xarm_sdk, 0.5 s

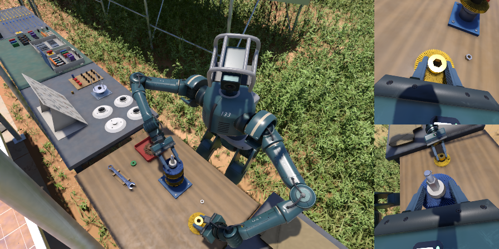R 409 -7 966, 7 76 -64, 100 -8 0, 58. L 469 235 807, 10 -77 -63, -99 -12 0, 41. Base. Camera 748 479 1836, -47 -52 -72, -73 69 -2
right.set_servo_cartesian([409.3, -6.9, 965.6, 179.6, -50.1, 85.4])
right.set_gripper_position(445)
left.set_servo_cartesian([469.2, 234.6, 806.8, -179.6, -50.8, -83.3])
left.set_gripper_position(314)
base.move(0.0, 0.0, 0.0)

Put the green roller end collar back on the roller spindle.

right.set_servo_cartesian([407.8, -69.0, 970.9, 179.6, -50.0, 85.7])
left.set_servo_cartesian([463.8, 224.5, 863.7, -179.7, -50.8, -83.3])
left.set_gripper_position(241)
base.move(-0.1, 0.0, 0.0)
